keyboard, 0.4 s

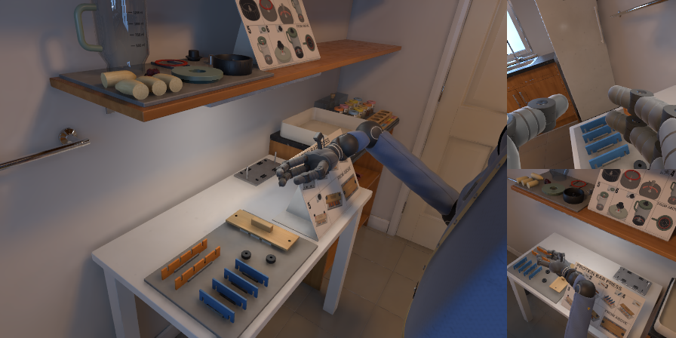R 132 444 816, -74 14 -66, -59 33 73, 43, tips 0 -38 177, 15 28 178, -15 28 178. Base. Camera 732, 3 46 89, 100 -6 0

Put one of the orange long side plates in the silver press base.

> x10 thumb 0 4 0 index 0 -2 -1 middle 0 -2 -1 B -37 -26 10.6
